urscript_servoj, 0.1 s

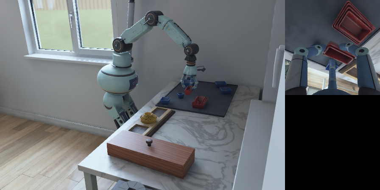R joints 15 44 77 2 52 72, 566 -154 116, -1 -1 -100, 4 -100 1, 40, tips 0 -27 146, 25 14 146, -25 14 146. Torso joints 282. Base. Camera 993 -1750 700, -41 84 -36, 90 43 -4
servoj([0.2535, 0.7702, 1.3421, 0.0267, 0.9099, 1.2622])
rq_move(183)
set_thumb([0.000, -0.027, 0.146])
set_index([0.025, 0.014, 0.146])
set_middle([-0.025, 0.014, 0.146])
set_torso([0.282])
set_base([0.000, 0.000, 0.0000])

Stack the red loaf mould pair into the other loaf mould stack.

servoj([0.2507, 0.9087, 1.0518, 0.0275, 1.0539, 1.3116])
rq_move(210)
set_thumb([0.000, -0.020, 0.143])
set_index([0.012, 0.009, 0.141])
set_middle([-0.012, 0.010, 0.141])
set_base([0.000, 0.000, 0.0001])
